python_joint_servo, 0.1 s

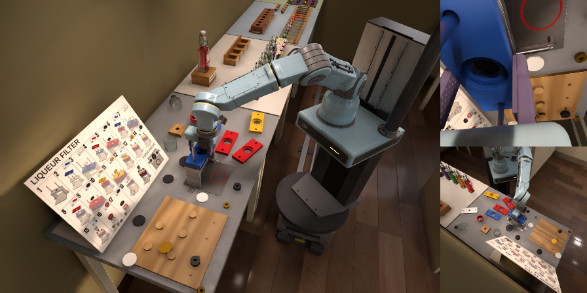R joints -18 56 -38 71 13 76 -83, 694 -8 970, 0 0 -100, -64 77 0, 55. Torso joints 559. Base. Camera 1024 636 1689, -37 -62 -69, -87 50 1
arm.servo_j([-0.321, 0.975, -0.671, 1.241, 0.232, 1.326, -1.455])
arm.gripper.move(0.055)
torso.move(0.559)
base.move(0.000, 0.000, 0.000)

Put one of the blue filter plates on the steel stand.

arm.servo_j([-0.319, 0.978, -0.668, 1.243, 0.235, 1.319, -1.453])
arm.gripper.move(0.070)
